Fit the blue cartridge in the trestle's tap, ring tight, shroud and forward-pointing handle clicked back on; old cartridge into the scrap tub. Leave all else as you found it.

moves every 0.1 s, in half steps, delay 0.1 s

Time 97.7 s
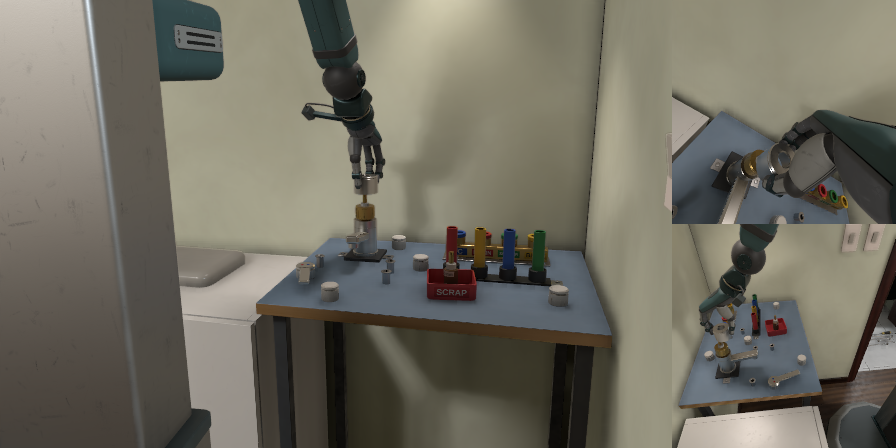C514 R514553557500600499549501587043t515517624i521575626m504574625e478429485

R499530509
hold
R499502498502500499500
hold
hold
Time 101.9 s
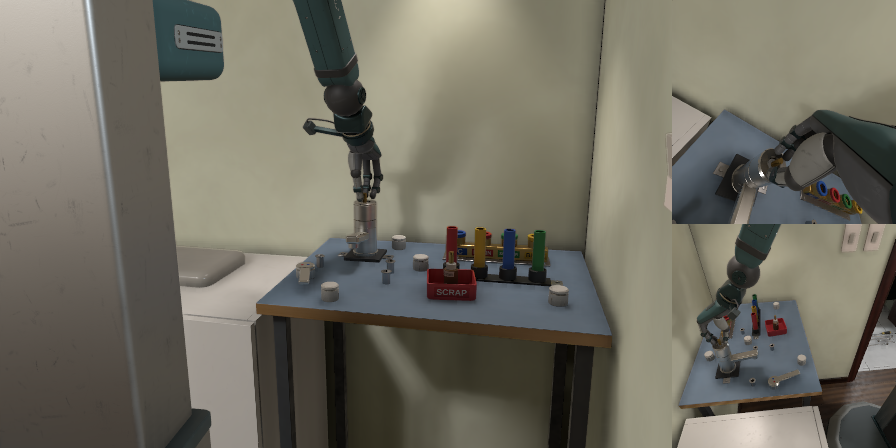C514 R514559558498600499550502587017t516531624i521561625m504564625e478435486

R500506500i500503501
R500510500m500502501
R500514500
R499518498i500501500
R499524498i500502500
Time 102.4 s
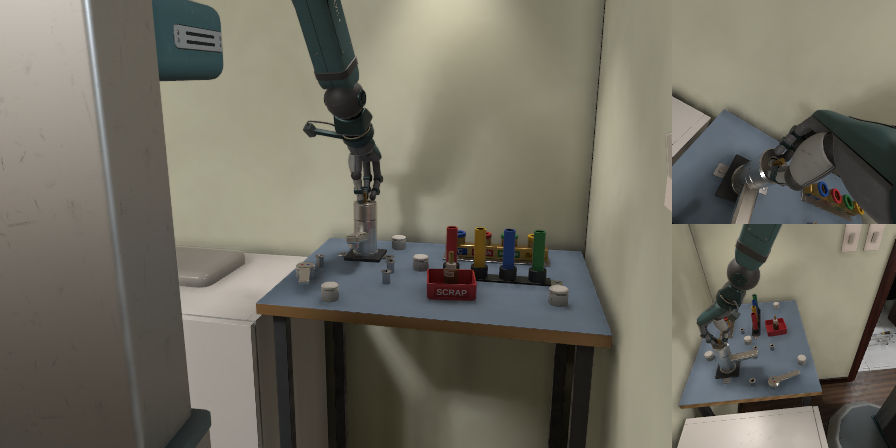C514 R514560558498600500550501587019t515529624i521563625m504563625e479437486

R499530498
R499532498i500503501m500502501
R501534497
Ri500504501m500503502
Rt500501500i500505501m500503501
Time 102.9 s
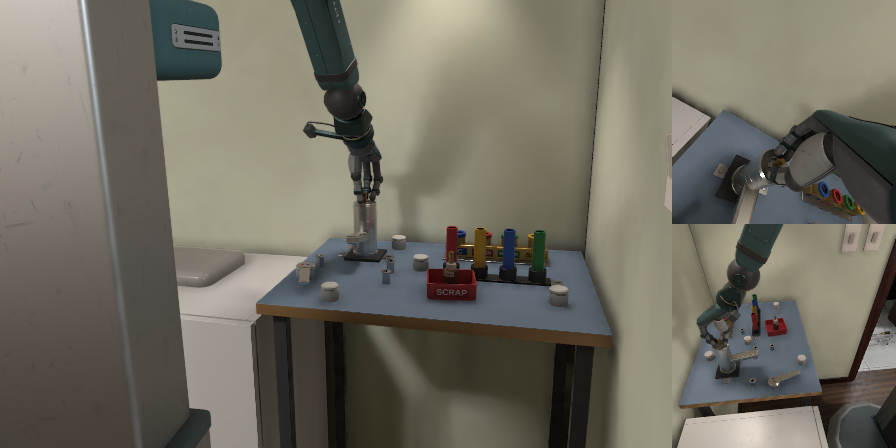C514 R514561558498600500550501587019t515528624i521562625m504563625e479438487

hold
Rm500504502
R499528496t500495501i501513502m500511502
R499510496t500483500i501525500m500519501
R499488498t500479500i501528500m500523501
R500470500i500527499m500523500
R495460491t500496500i499503500m500507500
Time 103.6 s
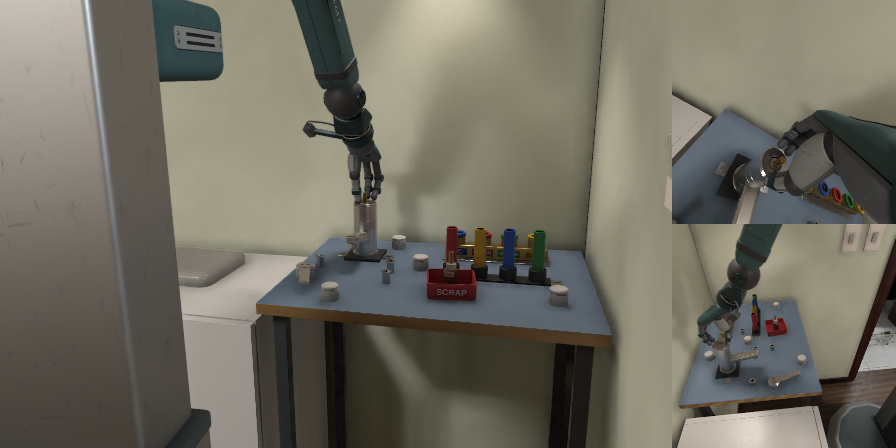C514 R514559558498600499550502587056t515513624i522586625m504582626e478434486

R475464470500498500500t500502500i499492501m500497500
R452474453500496500500i500490501m500492500
R437486439499494498500i500494500
R430496431499492498500
R427502428500492500500
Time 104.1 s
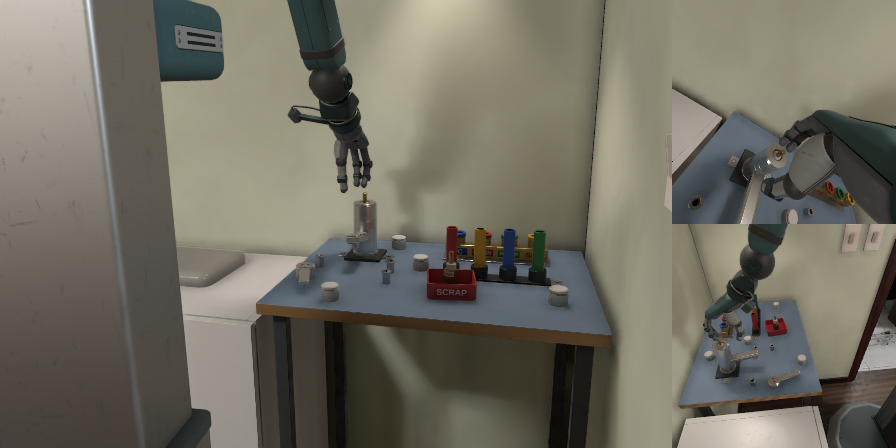C514 R503552547499600500547501588053t515513624i521581625m504581625e474420483

R425508428500492500500
R428524431500492500500
R435544440500492500500
R450568453500494500500
R466586469498496501500
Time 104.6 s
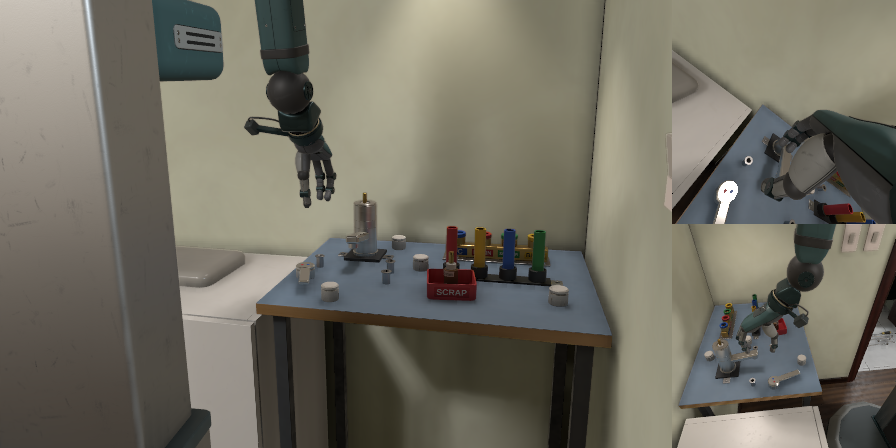C514 R485559529500600501541499591053t515513624i521581625m504581625e470422486

R482592485
R494588494500498500500
R499568498
R499546498
R500522500
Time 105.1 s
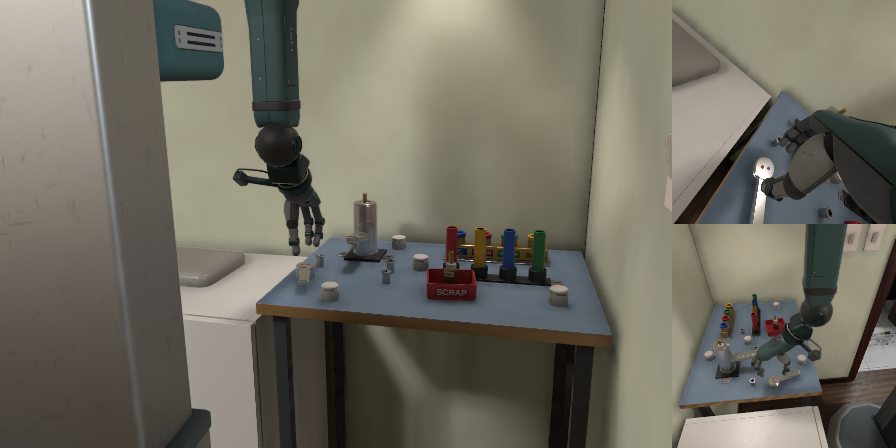C514 R482580526500600500539500592053t515513624i521581625m504581625e471440491

R500508500
hold
hold
R500500500501504504500t500503500i500497500m500497500
R502500499502510506500t501509500i500494500
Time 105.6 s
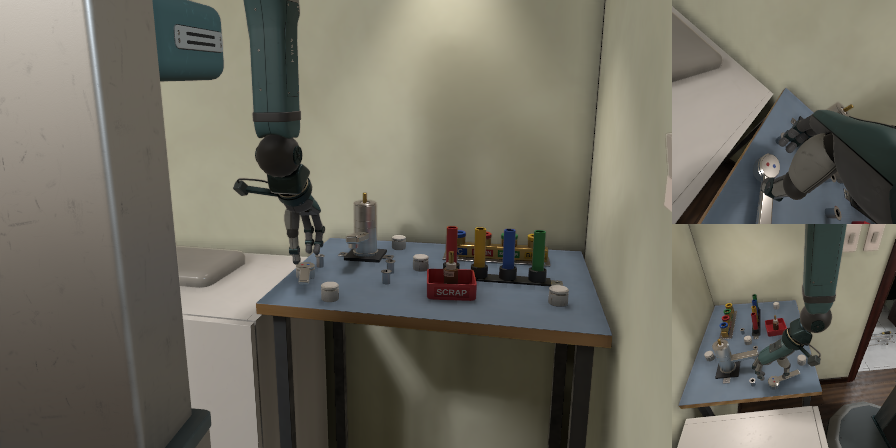C514 R482582526500600500539500592053t515513624i521581625m504581625e471441491

R502500499505516509500t500502500i500498500
R502500499508520512500t501512498i500492499m500495499
R503500497510524516500t499498500i500501500m499500500
R503504497510526516500m500501500
R501518497506518511500
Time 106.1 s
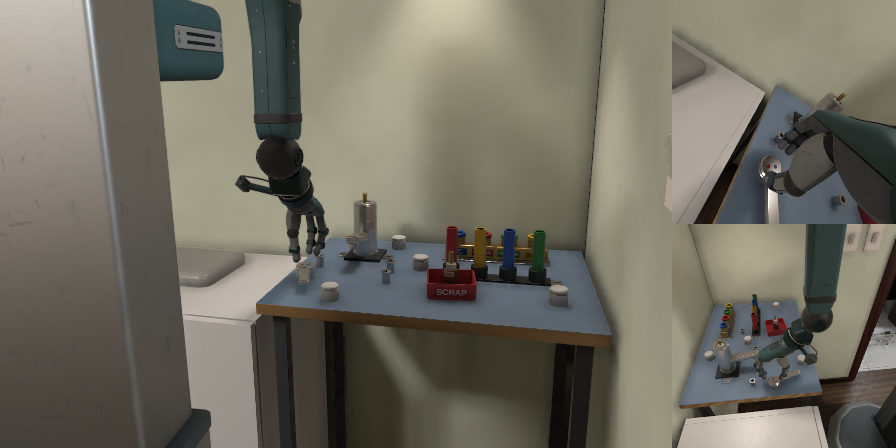C514 R482582526490599507555500584040t515521624i521575625m504576625e472443490

R502534499504510505500
R500536500
R500530500t500499500
R500516500500500500500
hold
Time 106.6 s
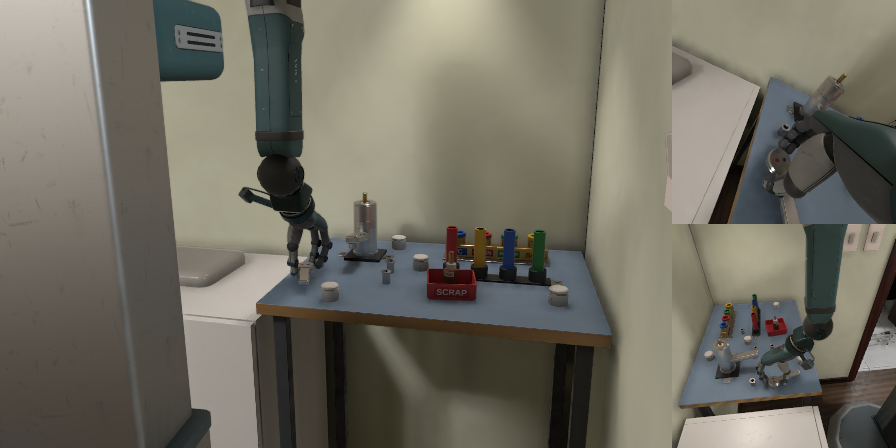C514 R482589526486598511560500580046t515516624i521577625m504578625e473450491

hold
Rt500505500i500495500m500495500
hold
Rt500505500i500495500
Rt500504500i500495500m500495500
Rt500504500i500495500
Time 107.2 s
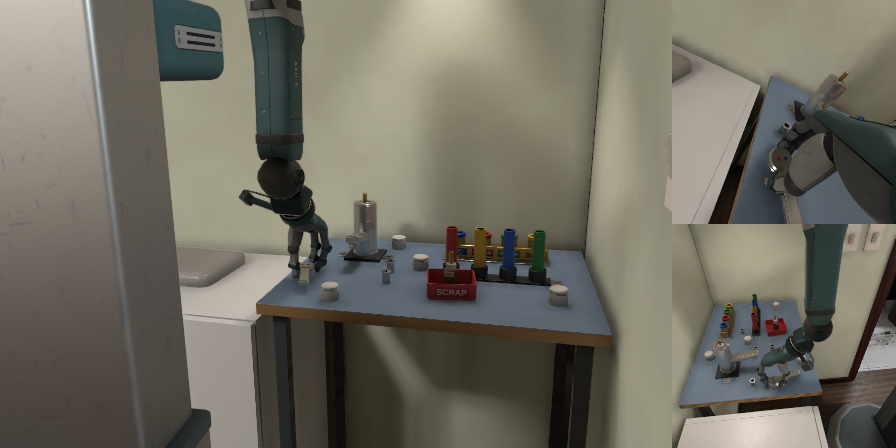C514 R482589526486598511560500580037t515521624i521572625m504573625e473450491

Ri500495500m500495500
Rt500499500i500499500m500501500
Rt501505499i500498499m500499499
Rt501511498i500495499m500498499
Rt501514497i500492498m500496499
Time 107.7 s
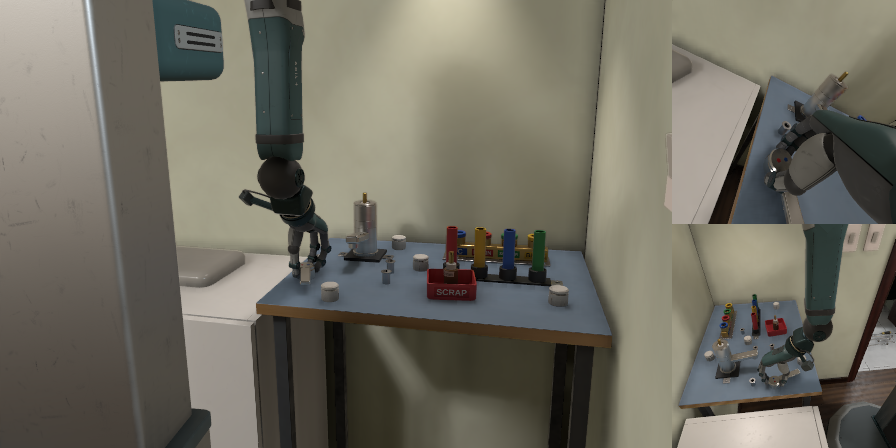C514 R482589526486598511560500580032t515523624i521569625m504570625e473450491

R500498500
R500486500i499491498m500495499
R500470500
R500446500
R501424502
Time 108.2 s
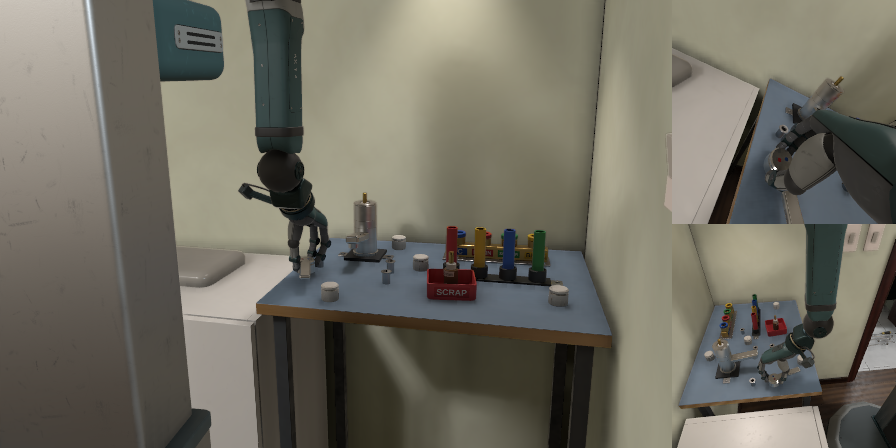C514 R482583526486598511560500580030t515524624i521568625m504570625e473444490

R500406500
R500398500
R500394500
R503398503
R523422524500502500500
